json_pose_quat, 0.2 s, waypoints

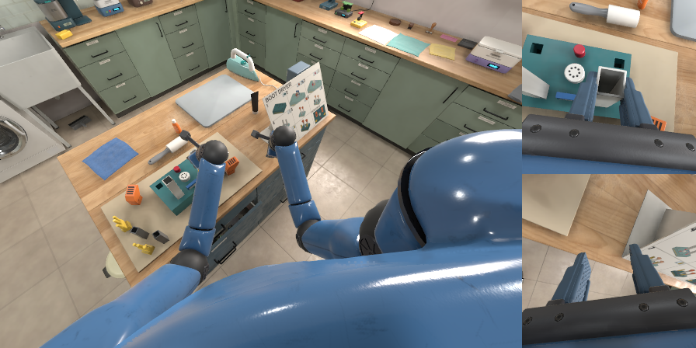R 589 -261 1037, 50 -4 -86, 76 -46 46, 52. L 618 41 1095, 64 31 -70, 44 -90 1, 31. Base. Camera 95 -25 1710, 49 -19 -85, -36 -93 0
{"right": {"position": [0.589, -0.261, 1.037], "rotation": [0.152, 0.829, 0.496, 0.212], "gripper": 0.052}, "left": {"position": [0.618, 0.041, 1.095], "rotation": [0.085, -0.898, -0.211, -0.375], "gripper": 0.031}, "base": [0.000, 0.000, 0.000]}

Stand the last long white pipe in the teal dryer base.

{"right": {"position": [0.588, -0.261, 1.037], "rotation": [0.147, 0.828, 0.497, 0.212]}, "left": {"position": [0.618, 0.042, 1.084], "rotation": [0.091, -0.899, -0.209, -0.374], "gripper": 0.001}}
